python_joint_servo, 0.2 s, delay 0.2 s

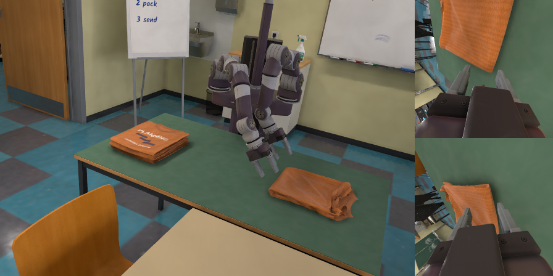R joints -23 66 13 56 58 34 -8, 579 145 91, 16 58 -80, -22 -77 -60, 60. L joints -22 39 24 113 98 -38 -93, 387 203 94, 18 58 -79, -22 -76 -61, 60. Torso joints 697. Base. Camera 1955 93 820, -90 -15 -41, -21 97 10
right.servo_j([-0.401, 1.155, 0.230, 0.979, 1.019, 0.586, -0.140])
right.gripper.move(0.060)
left.servo_j([-0.385, 0.689, 0.425, 1.976, 1.718, -0.659, -1.631])
left.gripper.move(0.060)
torso.move(0.697)
base.move(0.000, 0.000, 0.000)

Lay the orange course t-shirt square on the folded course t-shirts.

right.servo_j([-0.410, 1.241, 0.220, 0.911, 1.028, 0.578, -0.144])
left.servo_j([-0.380, 0.765, 0.460, 1.909, 1.659, -0.654, -1.561])
